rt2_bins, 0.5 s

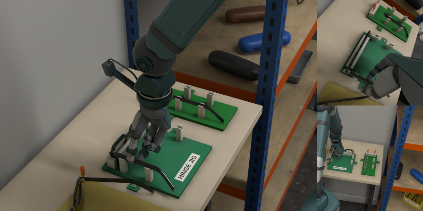R 492 192 57, -4 61 -79, 13 -78 -61, 7, tips 15 31 124, 15 62 126, 7 43 73. Camera -121 633 775, 61 -50 -62, -65 -76 -3

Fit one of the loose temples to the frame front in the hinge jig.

0 127 126 129 128 128 128 237 128 128 128 128 128 128 128 128 128
